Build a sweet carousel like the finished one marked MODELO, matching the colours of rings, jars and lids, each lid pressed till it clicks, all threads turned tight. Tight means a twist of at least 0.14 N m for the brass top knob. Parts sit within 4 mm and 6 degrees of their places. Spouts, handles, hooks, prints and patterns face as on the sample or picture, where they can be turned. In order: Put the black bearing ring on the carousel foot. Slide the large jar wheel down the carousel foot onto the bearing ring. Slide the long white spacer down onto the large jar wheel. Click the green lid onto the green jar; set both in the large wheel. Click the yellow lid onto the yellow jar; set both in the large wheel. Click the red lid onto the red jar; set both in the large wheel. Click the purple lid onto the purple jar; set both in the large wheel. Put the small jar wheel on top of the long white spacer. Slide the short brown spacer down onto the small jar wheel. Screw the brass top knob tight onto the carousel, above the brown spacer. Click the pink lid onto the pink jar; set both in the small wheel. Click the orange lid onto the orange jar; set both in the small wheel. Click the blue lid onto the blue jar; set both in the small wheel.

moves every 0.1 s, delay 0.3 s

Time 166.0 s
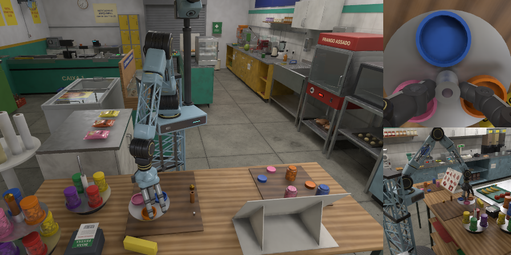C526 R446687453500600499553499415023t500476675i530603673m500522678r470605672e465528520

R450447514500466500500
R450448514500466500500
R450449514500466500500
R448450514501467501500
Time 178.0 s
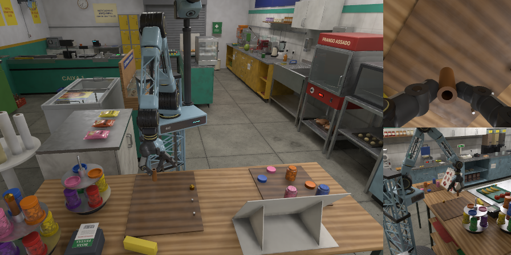C526 R446664475500600500579500562017t500479675i530598675m500519677r470603673e454508552

R433472502i500497501r500499500
R433471501r500499500
R433472501r500498501
R433472501
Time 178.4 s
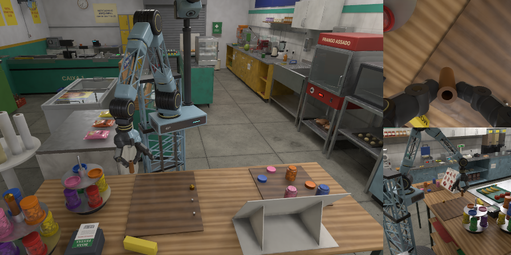C526 R419652476500600500579500562017t500479675i530595676m500519677r470599675e446506558

R433473501r500497501
R433472501
R437473500
R443476500r500498501
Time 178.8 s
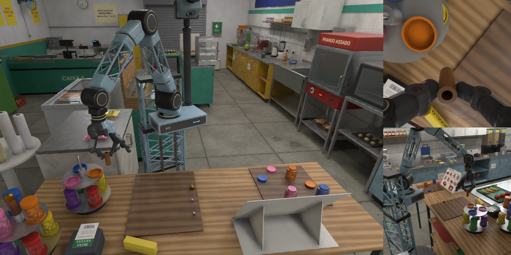C526 R395642477500600500579500562017t500479675i530594676m500519677r470598675e441506560

R454482500
R468487500
R482492501
hold
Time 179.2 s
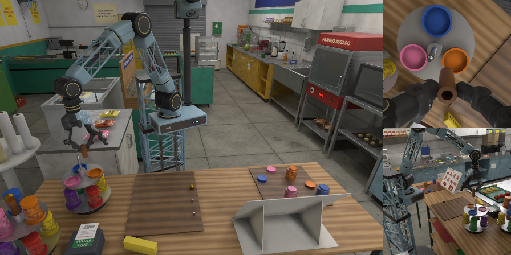C526 R371631477500600500579500562017t500479675i530594676m500519677r470595676e433508560

R499499500
hold
R500500500
hold
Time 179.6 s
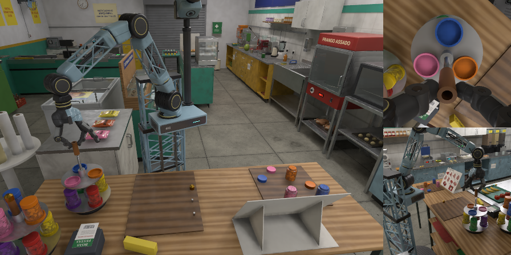C526 R364629478499600500579500562017t500479675i530594676m500519677r470594677e430509559

hold
R500501500
R500503500
R500505500
R500506500
R500506500
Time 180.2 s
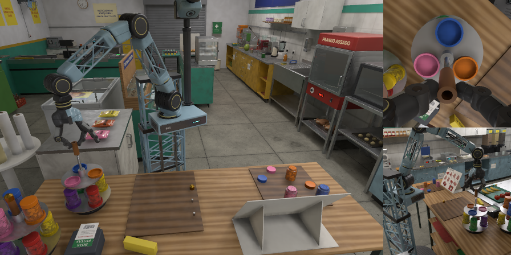C526 R364629478499600500579501562017t500479675i530594676m500519677r470594677e430509559

R500506500
R500506501
R500506501
R501506500
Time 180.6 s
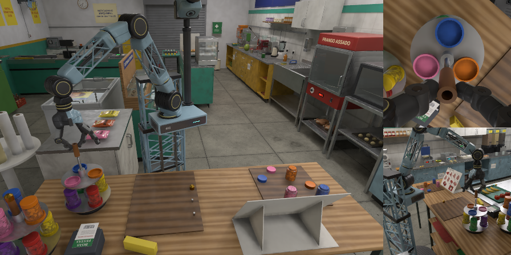C526 R364631477499600500579501562017t500479675i530594676m500519677r470594677e429510558

R501506500
R500505500
R500503500
hold
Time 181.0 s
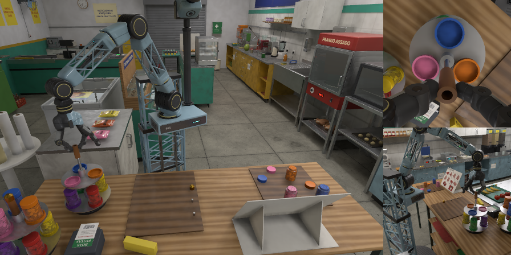C526 R364634478499600500579501562017t500479675i530594676m500519677r470594677e428510557

hold
hold
R500506501
R500514500
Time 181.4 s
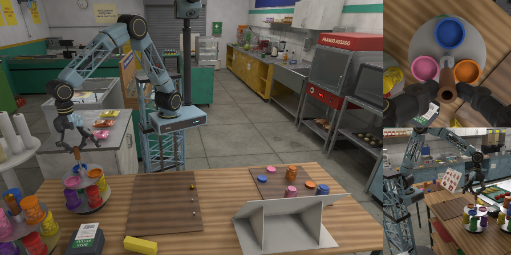C526 R364635477499600500579501562017t500479675i530594676m500519677r470594677e428511557

R500525500
R500530499
R501529501
R501523501
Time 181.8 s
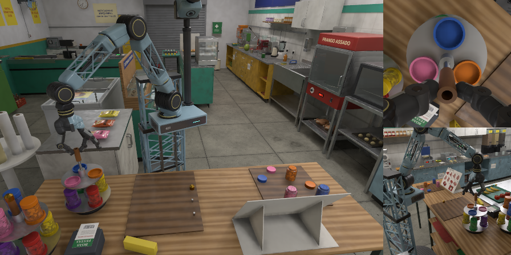C526 R364639478499600500579500562017t500479675i530594676m500519677r470594677e427511556

R500514500
R500509500
R500505500
hold
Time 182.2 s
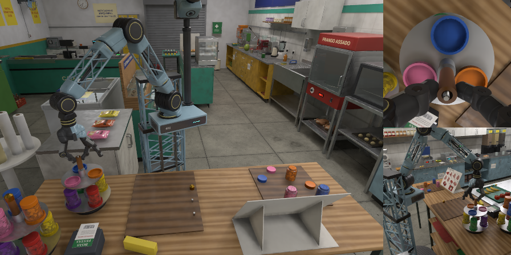C526 R364650478499600500579500562017t500479675i530594676m500519677r470594677e424514552

hold
R501500500t500506498m500491497
Rt500501500m500499500
R501499500t500499500m500501500
R500497500
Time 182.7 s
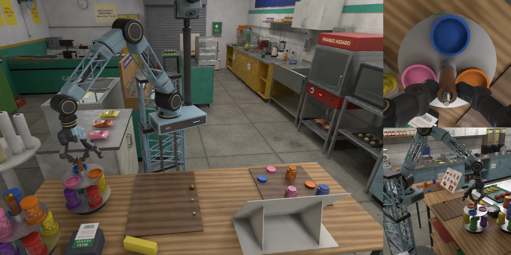C526 R364651478499600500579501562017t500479675i530594676m500519677r470594677e424515551

R500491500t500499500m500501500
R501485499t500499500
R507484494t500495500i500502499m500505500r500502499
R515490487t500489500i500515492m500509500r500516491
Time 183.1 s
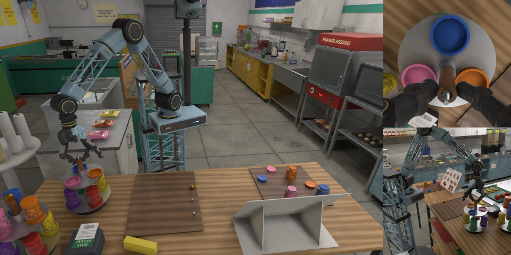C526 R364651477499600500579501562020t500477675i530594676m500521678r470594677e424515551

R523500480i500520489m500510500r500519489
R531510477r500520488
R541518482i500514490r500517488
R550522491i500512491r500512491
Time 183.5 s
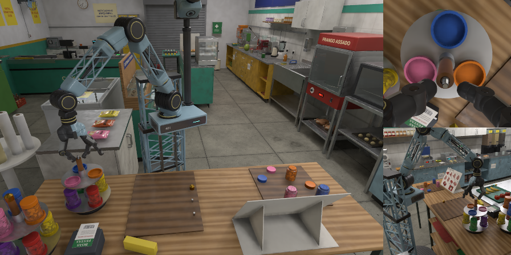C526 R368645474499600500579501562032t500471676i530601673m500527678r470601673e427514551

R558525502i500510492r500508493e522496496
R563526509e524494499
R564526513e524494500
R564526515i500502499
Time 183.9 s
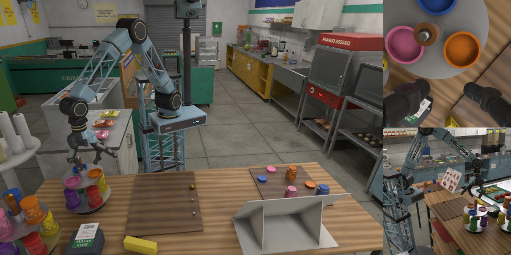C526 R382652468499600500579500562042t500466676i530618662m500532678r470620661e431514548

R563526517500500499500r500501499
R563525518
R562525520
R562525521
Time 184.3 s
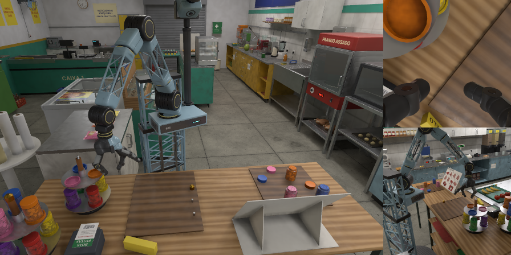C526 R407662472499600500579501562042t500466676i530624657m500532678r470624657e440512548

R563525521
R563525520
R563525520
R562526520
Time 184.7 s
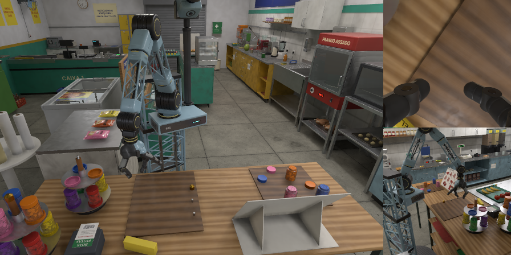C526 R433673480499600500579501561042t500466676i530625657m500532678r470624657e449511547

R562525520e535508486
R562525519
R563525519
R562525519
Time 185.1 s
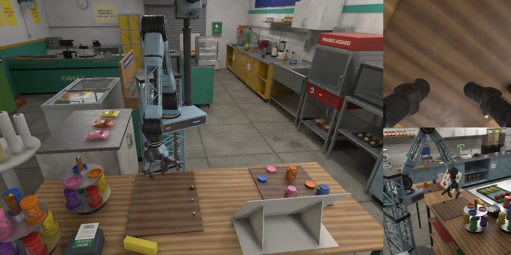C526 R458683487499600500579501561042t500466676i530625657m500532678r470625657e460512542

R556523517
R549519514
R536514509
R523509506
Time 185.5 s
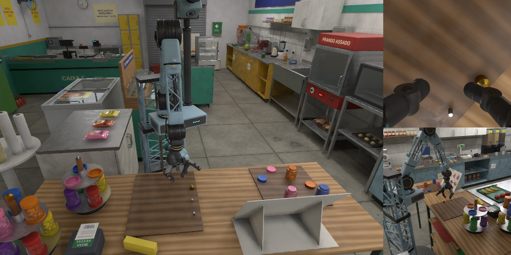C526 R487695496499600500579501561042t500466676i530625657m500532678r470625657e481518535

R511504503
hold
hold
hold
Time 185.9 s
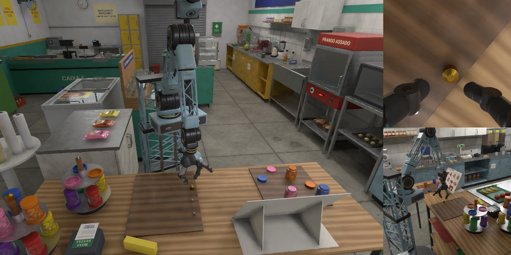C526 R500700499499600500579501562043t500466676i530625657m500532678r470625657e490521533

hold
hold
R500508500
R500518500
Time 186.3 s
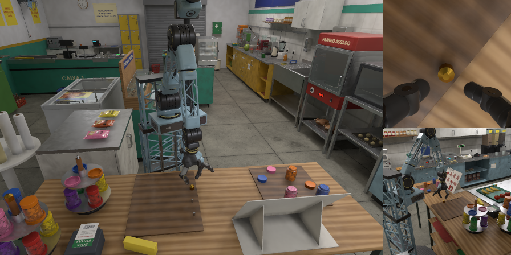C526 R500700499500600500579500562043t500466676i530625657m500532678r470625657e489521533

R500527500
R500528499
R500521500
R500513500
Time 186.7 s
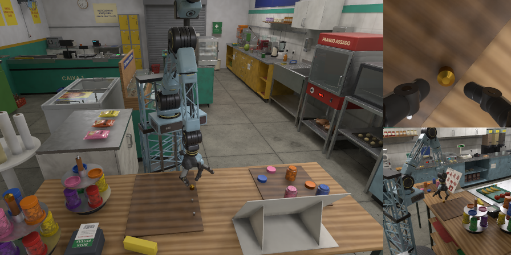C526 R500706499500600500579500562043t500466676i530625657m500532678r470625657e491526528

hold
hold
hold
R499500501t500503500m500497500
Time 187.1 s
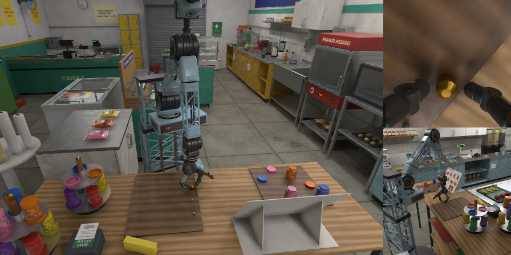C526 R500713499500600500579500562043t500466676i530625657m500532678r470625657e493530523

R498500500t500504500m500496500
Rt500504500m500496500
Rt500504500m500496500
Rt500504500m500496500
Rt500504500m500496500
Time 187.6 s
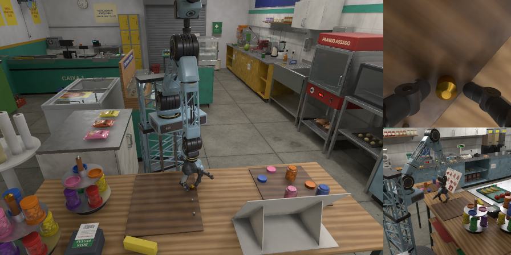C526 R500713499500600500579500562038t500468675i530625657m500529678r470625657e492531522

Rt500504500m500496500
Rt500504500m500496500
Rt500504500m500496500
R500498501t500504500m500499500
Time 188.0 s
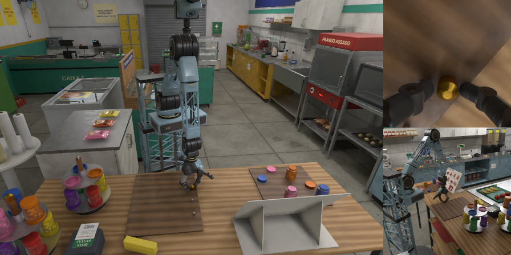C526 R500713499500600500579500562028t500473675i530625657m500524678r470625657e492531522

R500491501t500504499i500498502m500493498r500498502
R499482500t500508497i500494505m500485494r500495504
R492471498t500512495i500493506m500477491r500493506
R482465496i500493506m500479492r500492506e480474528
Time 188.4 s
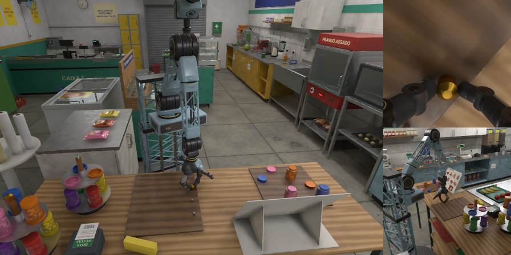C526 R500712499500600500579500562025t500475676i530625657m500523678r470625657e492530523

R465461493500499500500t500513495i500492506m500479492r500492506e468472529
R451461491i500492506r500492506e459473528
R442464489500498500500i500492506r500492505e457477525
R440469489501497500500i500492505r500492505e460482523
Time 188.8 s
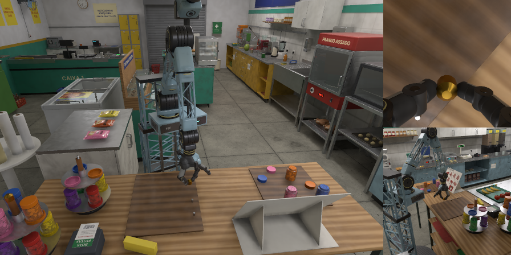C526 R495701498500600500579500562022t500476675i530618663m500521677r470617663e487522531

R441472489501496501500i500493505r500492505
R440473489500496501500i500497502r500492504
R438472488500496501500i500497502r500493504
R436471488500496500500i500501499r500493504
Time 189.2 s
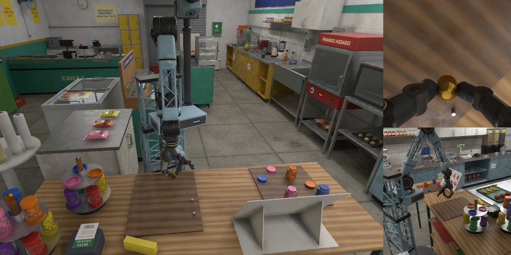C526 R472687494500600500576500565021t500476675i530608670m500521677r470608669e470513541

R435469488500495500500
R434468488500495501500r500494503
R435467489500495501500
R436467489500496501500
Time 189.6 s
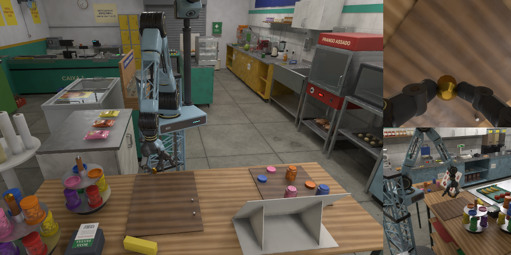C526 R447675490501600500572500569021t500476675i530603674m500521677r470600674e456508550

R436466489500496501500
R436465489500496501500
R437465490500495501500
R437465490500495501500
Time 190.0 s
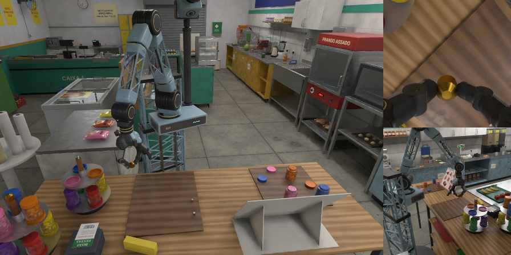C526 R417660485500600500567500575021t500476675i530603673m500521677r470595676e445506559

R445470491
R457478493500498500500e482503502
R467484495e478503505
R470485496500499501500e475504508
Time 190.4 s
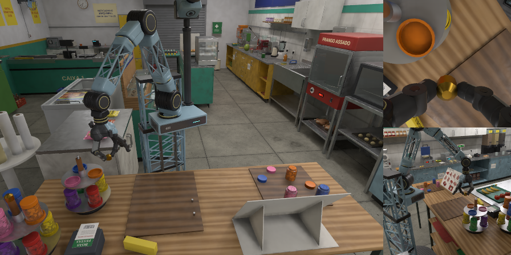C526 R392646482500600500562500579021t500476675i530603673m500521677r470595676e438506561

R468486495e474505508
R464487493e470507506
R460489493e467509504
R464495495499499500500e471510502
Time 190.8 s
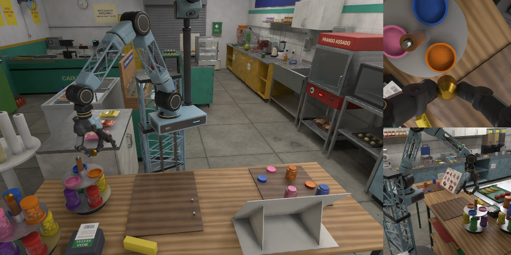C526 R379640480499600500561500580021t500476675i530603673m500521677r470595676e429508564

R474502496e478509500
R488504497
hold
R500500500
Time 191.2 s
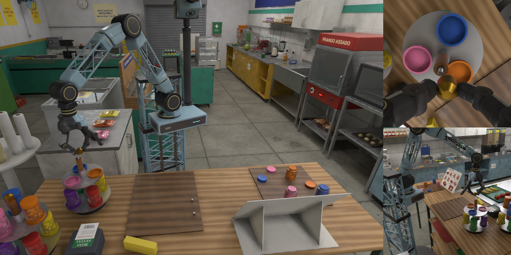C526 R365637478500600500560500580021t500476675i530603673m500521677r470595676e417512565

R500499501
hold
hold
hold
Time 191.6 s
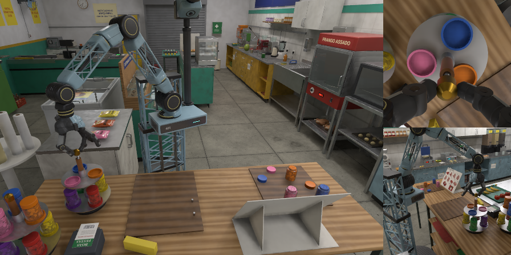C526 R364638477499600500560501580021t500476675i530603673m500521677r470595676e416512564

R500502500
R500504500e494502501
R500506500e492503501
R500506500e493503501
R501505500e495503500
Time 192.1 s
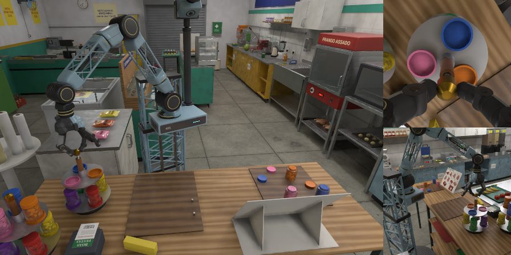C526 R364639477499600500560501580021t500476675i530603673m500521677r470595676e415512564

R501505500e495503500
R500506501e494502500
R500506500e493503500
R500506500e493503500
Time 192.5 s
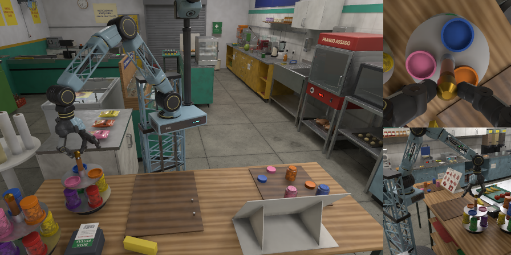C526 R364641477499600500560501580021t500476675i530603673m500521677r470595676e413514565

hold
R501499500
hold
hold
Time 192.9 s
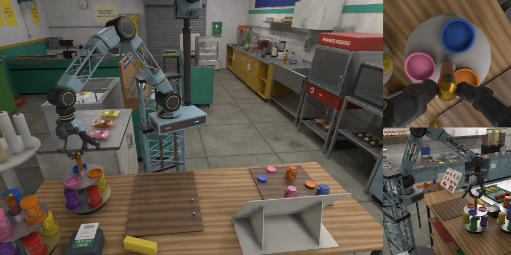C526 R364643478499600500560501580021t500476675i530603673m500521677r470595676e411514565

hold
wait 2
R501499500500511500500
R501499500500523500500
R501500500500535500500
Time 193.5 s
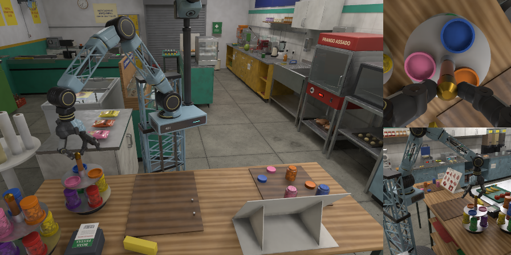C526 R364643478499600500560501580021t500476675i530603673m500521677r470595676e411514565

R501500500500542500500
R500500500500547500500
R500500500500548500500
R500499500500549500500
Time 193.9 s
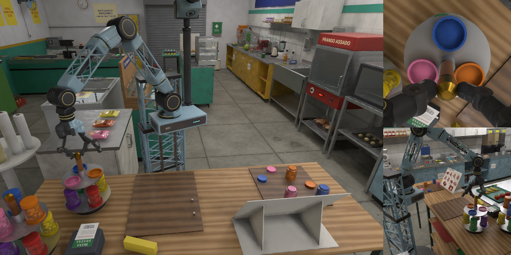C526 R364643478500600500588500548021t500476675i530603673m500521677r470595676e414513563

R500499500500549500500
R500500499501549500500
R500500500501548500500
R500500500500548500500
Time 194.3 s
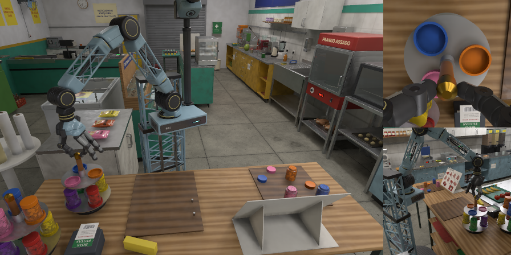C526 R364643477500600500599500490021t500476675i530603673m500521677r470595676e418513560

R501500500500549500500
R500500500500549500500
R500500500501549500500
R500499500500548501500
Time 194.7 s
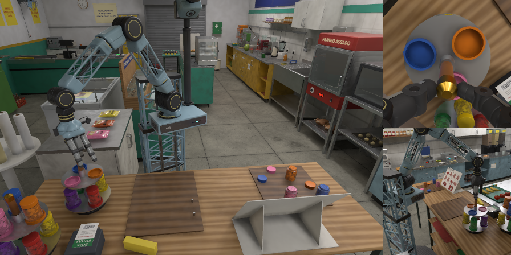C526 R364643477500600500564500423021t500476675i530603673m500521677r470595676e423513556

R500500500500548501500
R501500500500549500500
R500500500500549500500
R500500500500549500500
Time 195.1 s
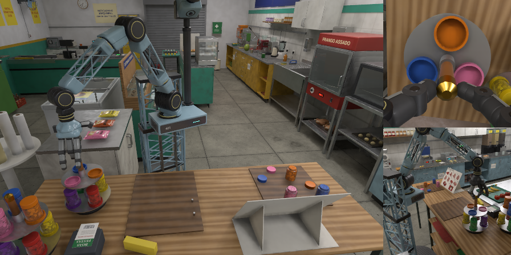C526 R364643477500600500510500401021t500476675i530603673m500521677r470595676e427513553

R501499500500548500500
R500500500500548500500
R500500500500549500500
R501499500500549500500
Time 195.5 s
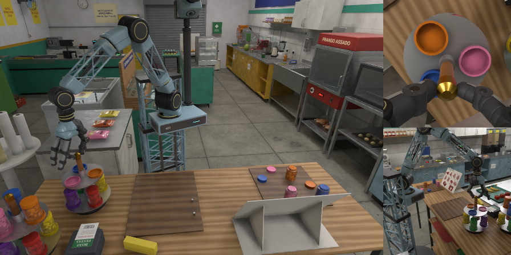C526 R364643477500600500438500422021t500476675i530603673m500521677r470595676e432513548

R501500500500549500500e509502493
R501500500500549500500
R501499500500549500500
R501500500501548500500
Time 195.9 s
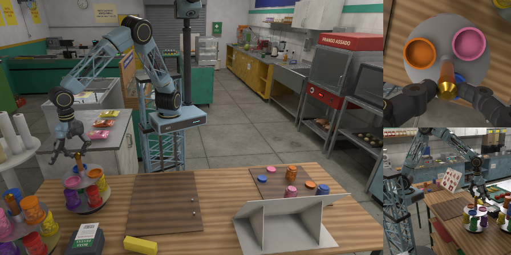C526 R364643477500600499404500471021t500476675i530603673m500521677r470595676e436514546

R501500500501548500500
R501499500500549500500
R501499500500549501500
R501500500500549501500
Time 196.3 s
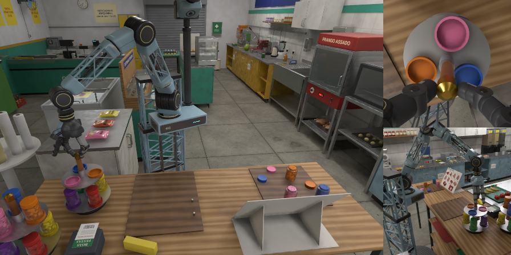C526 R364643477500600500407500538021t500476675i530603673m500521677r470595676e440515542

R501500500500548500500
R501499500500549500500
R500499500500549500500
R501500500500550500500
